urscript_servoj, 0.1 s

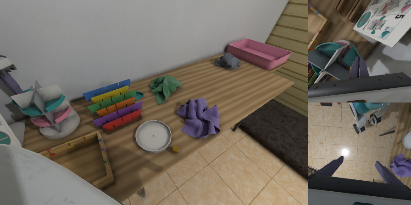R joints 113 70 -78 126 -63 111 -82, 310 -290 344, 0 0 -100, 58 81 0, 128. L joints -27 99 13 38 106 -87 -35, 273 788 202, 0 1 -100, -24 97 1, 4. Torso joints 389. Base. Camera 143 38 583, 64 33 -69, 46 -89 0
servoj([1.9671, 1.2190, -1.3679, 2.1955, -1.1005, 1.9398, -1.4391]) # right
rq_move(0) # right
servoj([-0.4790, 1.7232, 0.2250, 0.6713, 1.8498, -1.5144, -0.6111]) # left
rq_move(248) # left
set_torso([0.389])
set_base([0.000, 0.000, 0.0000])

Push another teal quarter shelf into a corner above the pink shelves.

servoj([-0.5021, 1.7284, 0.2317, 0.6702, 1.8681, -1.5061, -0.6109]) # left
rq_move(255) # left
set_base([0.000, 0.000, 0.0002])
